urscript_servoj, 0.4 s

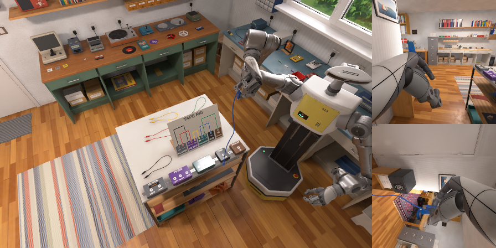R joints 109 46 -25 62 78 -89 -56, 743 -206 818, 78 -8 -62, 14 99 5, 0, tips 18 41 122, 19 60 123, 7 49 68, -11 47 60. L joints 3 41 -6 139 31 -56 58, 563 253 246, 39 -59 -71, -92 -15 -37, 14, tips 16 -29 122, 18 -72 124, 7 -47 80, -11 -44 71. Torso joints 798. Base. Camera 1297 107 1408, -39 -47 -79, -75 66 -2
servoj([1.9018, 0.8075, -0.4407, 1.0823, 1.3565, -1.5577, -0.9708]) # right
rq_move(255) # right
set_thumb([0.018, 0.041, 0.122]) # right
set_index([0.019, 0.060, 0.123]) # right
set_middle([0.007, 0.049, 0.068]) # right
set_ring([-0.011, 0.047, 0.060]) # right
servoj([0.0524, 0.7211, -0.1110, 2.4212, 0.5473, -0.9739, 1.0170]) # left
rq_move(220) # left
set_thumb([0.016, -0.029, 0.122]) # left
set_index([0.018, -0.072, 0.124]) # left
set_middle([0.007, -0.047, 0.080]) # left
set_ring([-0.011, -0.044, 0.071]) # left
set_torso([0.798])
set_base([0.000, 0.000, 0.0000])

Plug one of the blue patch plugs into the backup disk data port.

servoj([1.9013, 0.8099, -0.4393, 1.0878, 1.3571, -1.5595, -0.9678]) # right
set_thumb([0.014, 0.052, 0.118]) # right
set_index([0.021, 0.049, 0.118]) # right
servoj([0.0506, 0.7208, -0.1103, 2.4246, 0.5453, -0.9748, 1.0178]) # left
set_middle([0.007, -0.048, 0.081]) # left
set_base([0.030, 0.037, -0.0446])
